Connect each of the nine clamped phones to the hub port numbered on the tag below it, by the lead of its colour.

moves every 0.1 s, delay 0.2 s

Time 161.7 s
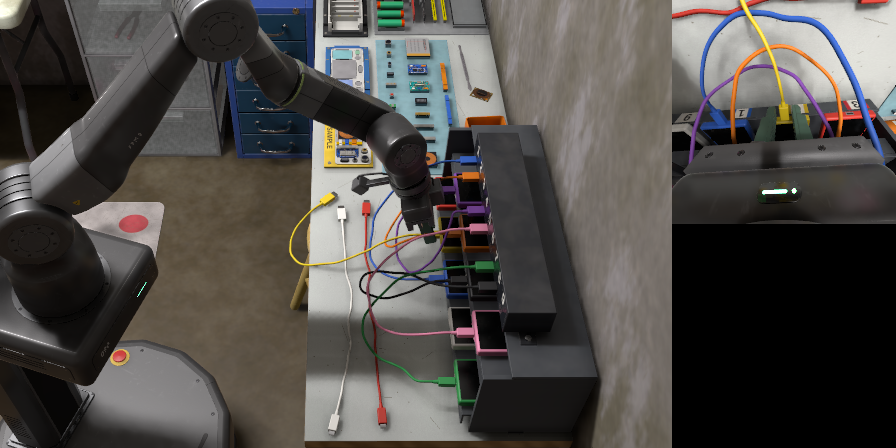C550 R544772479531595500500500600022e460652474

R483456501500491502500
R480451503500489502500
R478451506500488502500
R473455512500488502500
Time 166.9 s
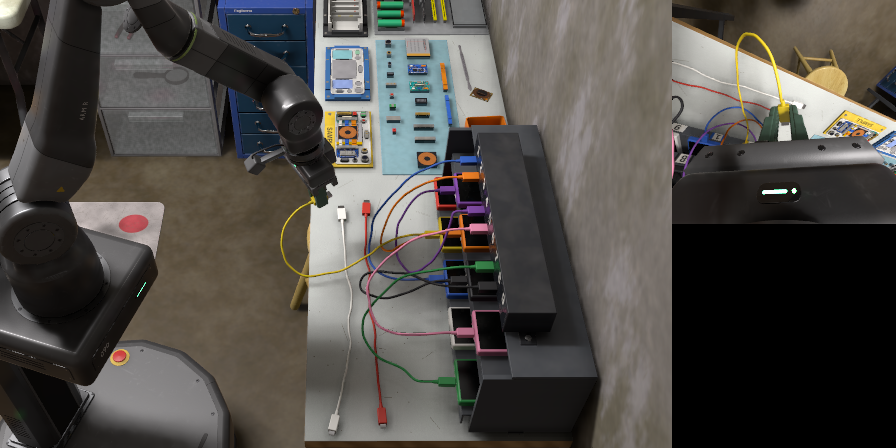C550 R497754480516598508456500590015e426627467

R526475462499509500500
R529477464499509500500
R532479466500509500500
R536481469500510500500
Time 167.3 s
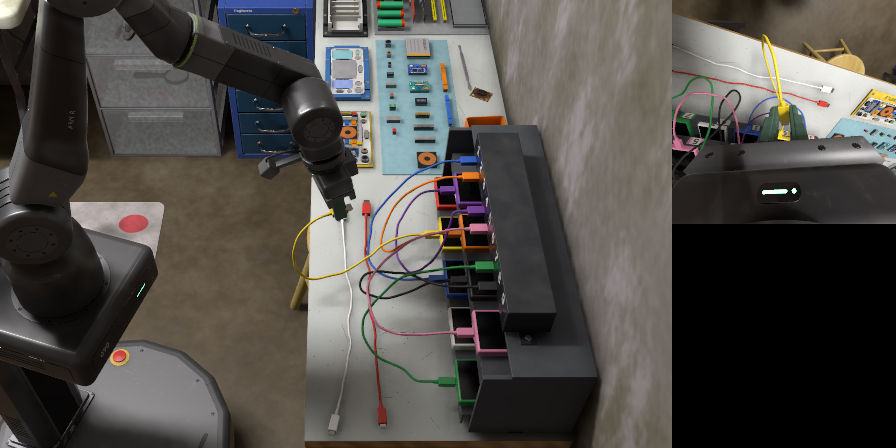C550 R506745466516598506467500594015e427626460

R540484472500510500500
R543488476499509500500
R545492479499509499500
R547495483500509499500
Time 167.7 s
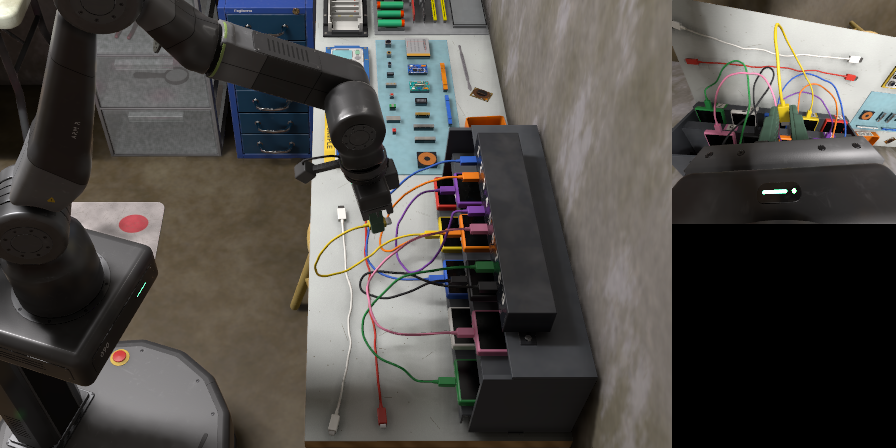C550 R523737452516599504481499598015e436631456

R546500488500509499500
R542505492500508499500
R533507496500506499500
R524507499500504500500
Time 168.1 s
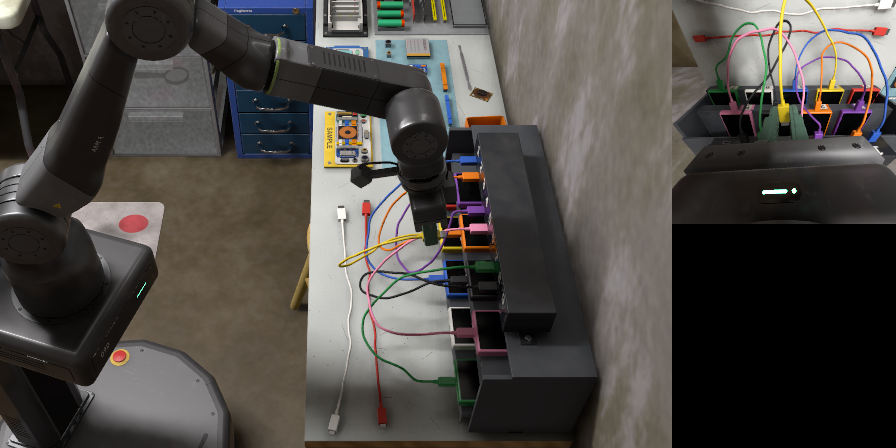C550 R543736445517599501494500600015e451640454

R515507500
R509507500500501499500
R504504499
R501501499
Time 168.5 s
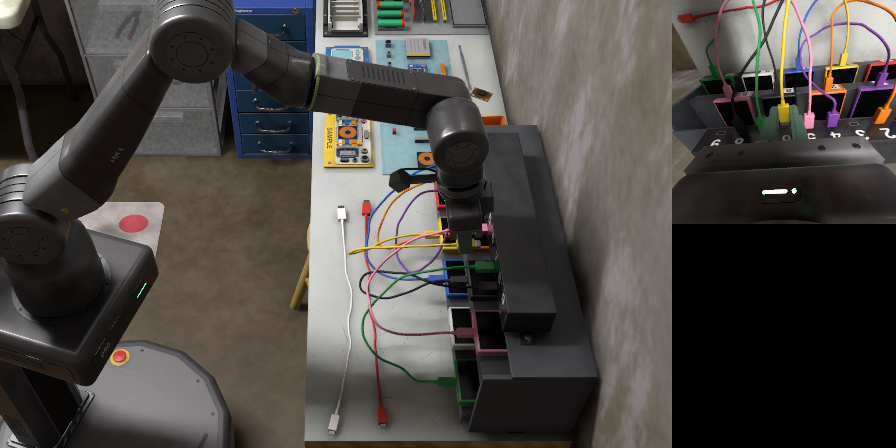C550 R554740445517599500500500600015e458646455

hold
hold
hold
R501500500500500502500
R504500500500500503500
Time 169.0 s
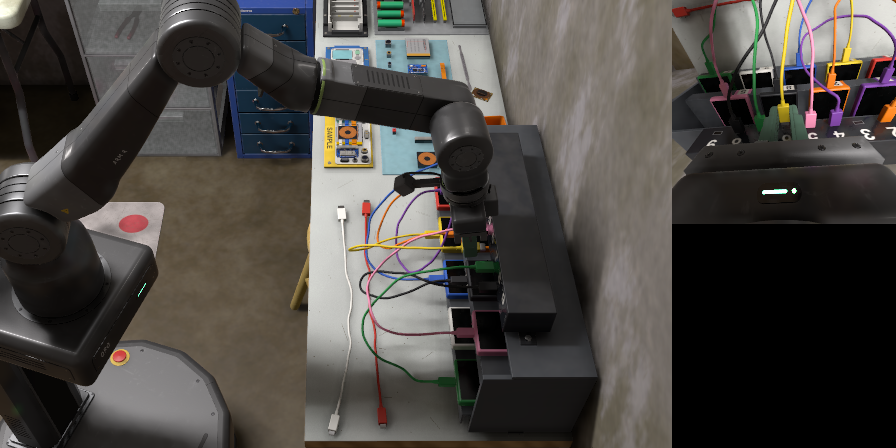C550 R554741445517598500500500600015e459647455

R505500500500500502500
R503500500
R503499500
R504500500
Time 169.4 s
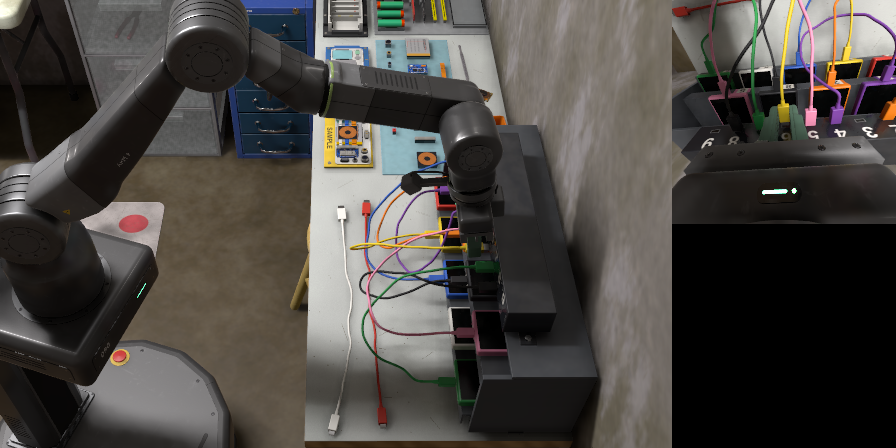C550 R556741445514599500500500600015e462649455

R507500499
R509500499
R510500499
R511500500
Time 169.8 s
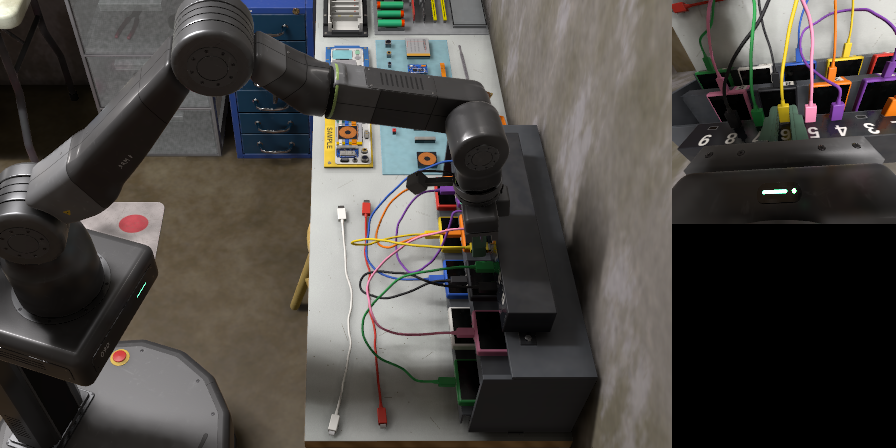C550 R558741445514599500500500600015e464652455

hold
R511500500
hold
hold
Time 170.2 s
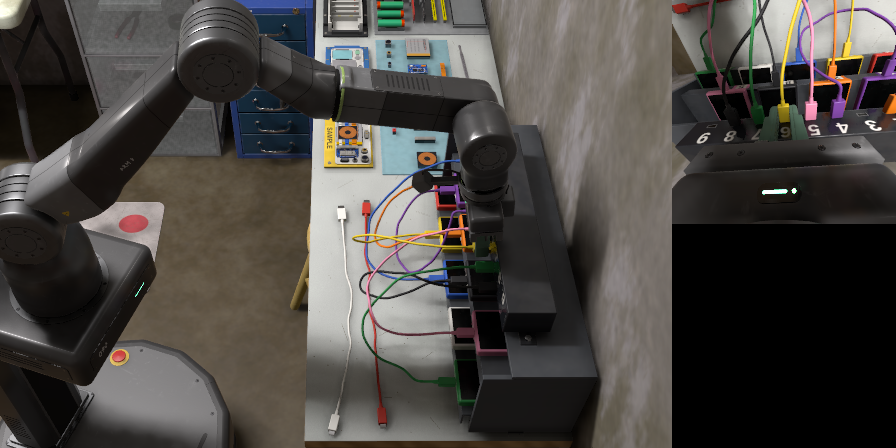C550 R558741445511599500500500600015e465654455

R507500500
R503500499
R500500499
R498500500
R498500500
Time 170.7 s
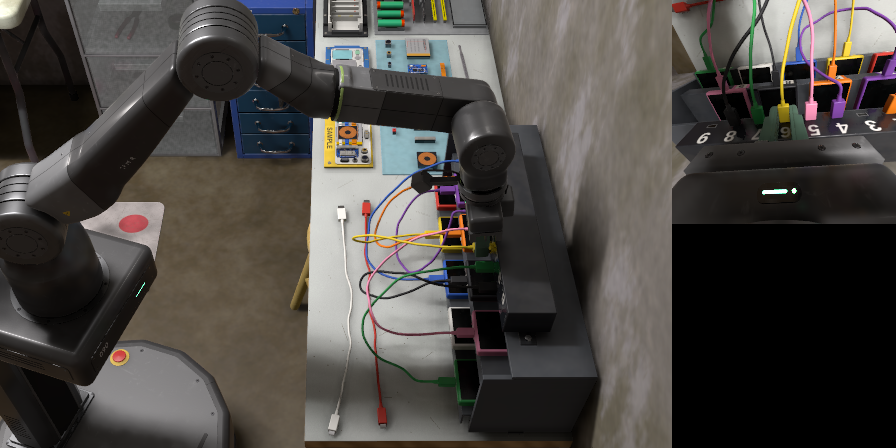C550 R558741445513599500500500600015e464652455

hold
hold
R498500500500500500510
R498500500500500500507
hold
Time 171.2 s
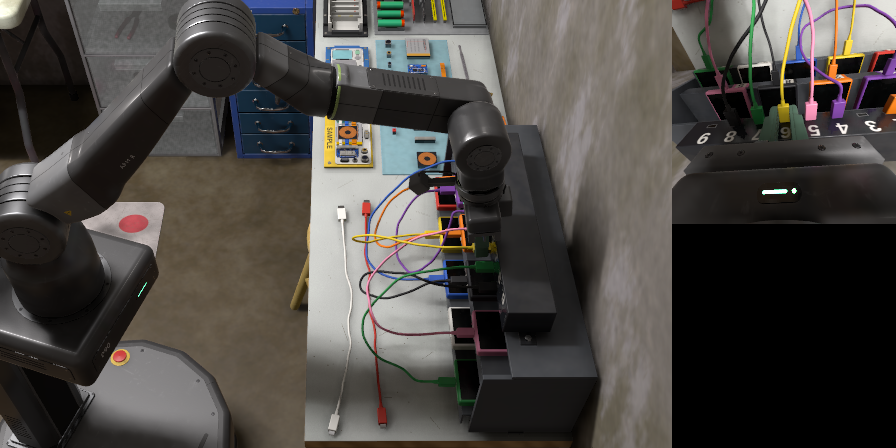C550 R558741445515599500500500600015e463651455

hold
hold
hold
hold
